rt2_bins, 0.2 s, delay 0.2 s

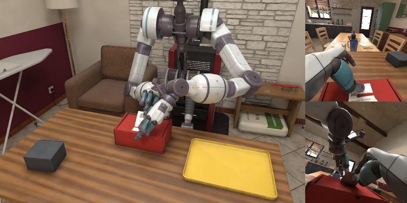R 754 -12 134, 90 2 -44, 44 -19 88, 0, tips 22 49 152, 25 65 155, 9 55 79. L 877 6 114, 21 -56 -80, -97 -18 -13, 46, tips 25 -14 153, 21 -106 155, 9 -55 93. Base. Camera 1627 307 699, -84 -27 -48, -30 95 -1

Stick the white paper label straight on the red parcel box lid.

0 128 128 128 128 128 128 255 128 128 128 128 128 128 128 128 128 127 128 128 128 128 128 143 127 130 127 128 128 128 128 128 128 128 128 128
